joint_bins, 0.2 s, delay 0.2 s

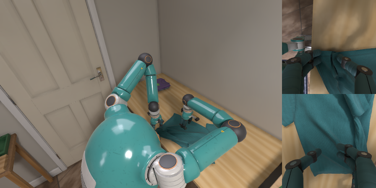R joints 112 34 -81 96 87 -80 -102, 468 43 842, 7 4 -100, -99 -16 -7, 36, tips 0 -27 145, 12 26 146, -12 27 147. L joints 144 48 -147 144 -125 35 132, 315 181 781, 8 2 -100, 99 8 9, 37, tips 0 28 146, 12 -27 147, -12 -27 147. Torso joints 405. Base. Camera -89 -435 1654, 36 72 -59, 84 -52 -12

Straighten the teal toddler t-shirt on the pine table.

130 104 127 99 128 128 131 73 128 128 128 128 128 128 128 128 128 127 128 128 128 128 128 128 77 128 128 128 128 130 128 128 129 127 128 128 128 128
